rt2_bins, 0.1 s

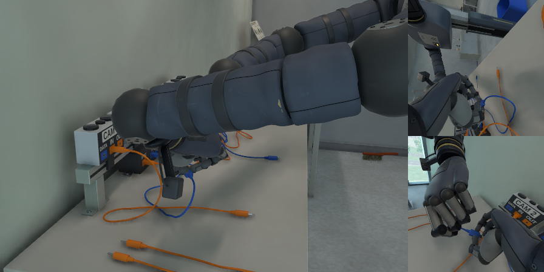R 503 286 88, -16 30 -94, 79 61 6, 4, tips 18 33 106, 18 59 108, 7 45 65, -10 42 58, -21 41 52. L 480 313 117, 35 -59 -73, 79 61 -12, 12, tips 18 -28 106, 18 -66 107, 6 -44 74, -10 -41 66, -21 -39 60. Base. Camera 276 953 397, 26 -91 -31, -96 -28 1

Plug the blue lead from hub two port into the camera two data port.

0 128 128 128 128 128 128 253 128 128 128 128 128 128 128 128 128 128 128 128 128 128 128 129 125 123 128 128 128 224 128 128 128 128 128 128 128 128 128 128 128 128 128 128 128 128 128 128
